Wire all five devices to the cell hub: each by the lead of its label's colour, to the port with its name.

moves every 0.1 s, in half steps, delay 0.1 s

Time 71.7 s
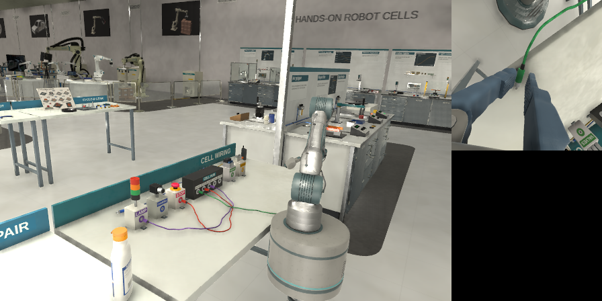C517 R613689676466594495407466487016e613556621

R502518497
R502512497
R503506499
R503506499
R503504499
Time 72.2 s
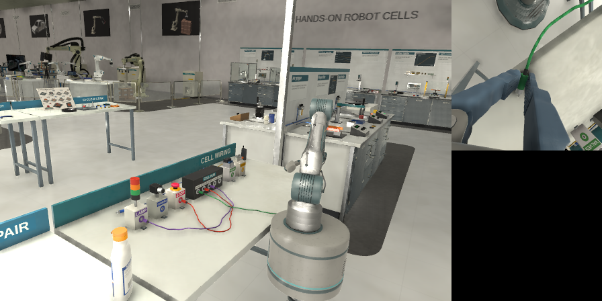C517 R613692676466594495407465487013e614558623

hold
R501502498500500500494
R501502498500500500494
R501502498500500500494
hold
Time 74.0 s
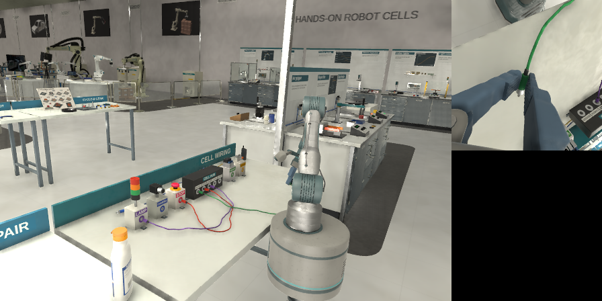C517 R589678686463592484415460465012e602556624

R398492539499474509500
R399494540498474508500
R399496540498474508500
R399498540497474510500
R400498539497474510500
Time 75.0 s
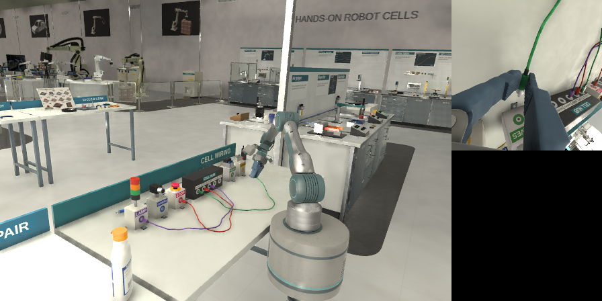C517 R537680707466586461445448434012e576582647

R423516531497480505500
R441514525498486503500
R458510519
R479504511501498503500
hold
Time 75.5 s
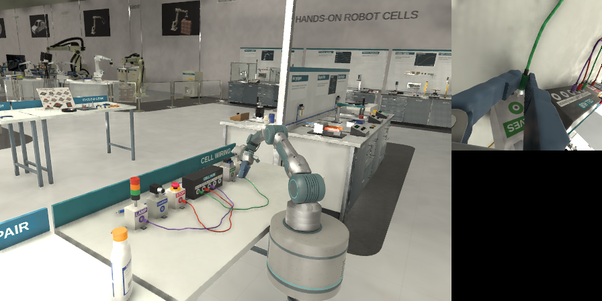C517 R525683713468584456453446430012e568598653

hold
hold
hold
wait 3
R489494503
R479494508500498500500
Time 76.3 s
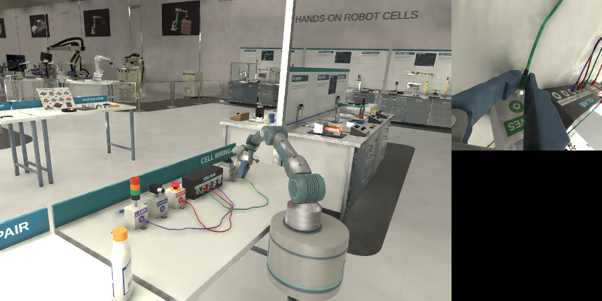C517 R524683714468584457453446430012e568599654

R475496511
R481498509
R489496507
R491496504
R492496502
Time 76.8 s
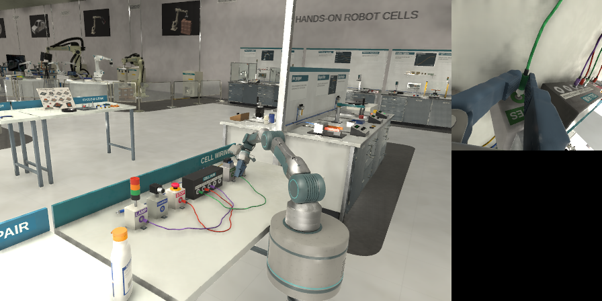C517 R520682717468584456453446430012e565606655

R490498501
R488496505
R485498505
R484498507
R483498506
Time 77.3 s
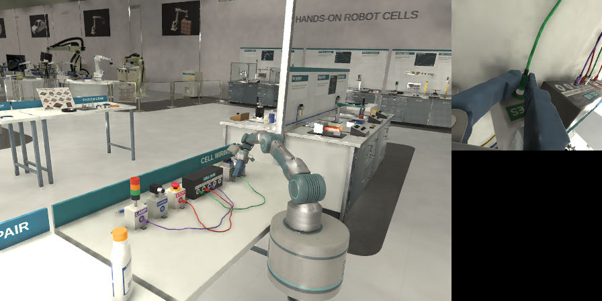C517 R518683717469584456453446430012e564611656

hold
R489500503503502502500
hold
hold
R496498500502502501510
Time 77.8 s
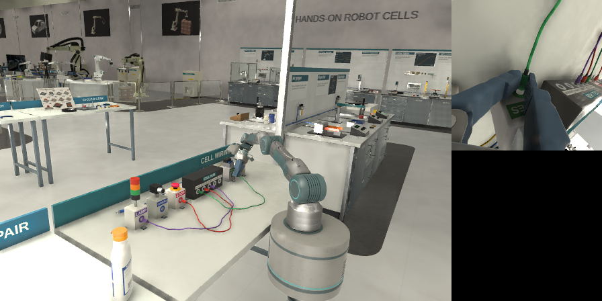C517 R517683718469584456453446430011e563613657

R500496496502502501506
hold
hold
R505494496501500503500
hold
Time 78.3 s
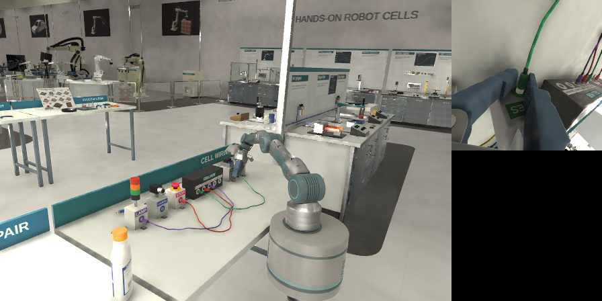C517 R517683718468584456453446430018e564610656

hold
hold
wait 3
R501496494
hold
hold
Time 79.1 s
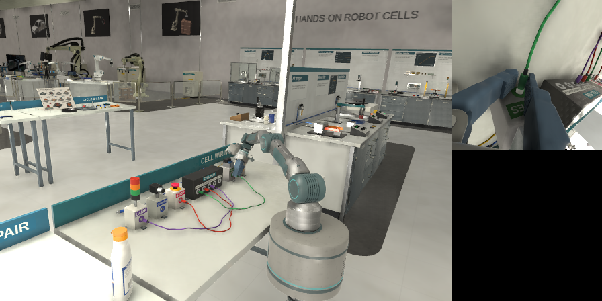C517 R517682717468584456453446430018e564609656

hold
R512482503
R520462505501502498500
R522440490503510499500
R517426464503520499510
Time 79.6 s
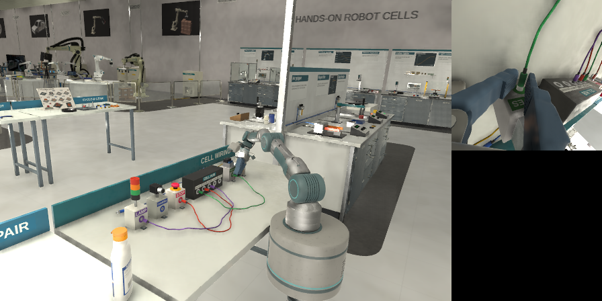C517 R520675717466584459450446432018e566604655

R507420441504530498500
R493424429503536495500
R474434426503538495500
R455442431503540495500
R432456446503540495500
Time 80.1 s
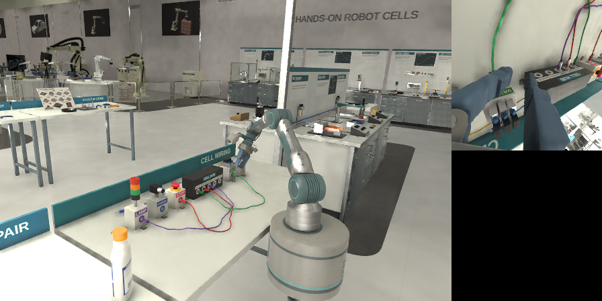C517 R516659702459587472430450448028e568569635

R415468463502540497500
R403484480502538497500
R398492491502538497500
R395496496502540497500
R397496497502540497500
